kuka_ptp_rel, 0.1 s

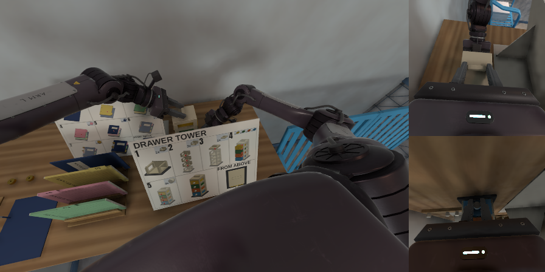R joints 33 55 -45 83 -61 10 25, 510 -226 30, 17 65 -74, -97 26 0, 14. L joints 96 12 -111 72 -26 41 -112, 529 -152 209, -20 -74 -64, -97 26 0, 43. Torso joints 750. Base. Camera 118 -36 649, 49 -26 -83, -47 -88 0

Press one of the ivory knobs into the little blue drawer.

R: GRIP(28.4)
L: GRIP(33.2)
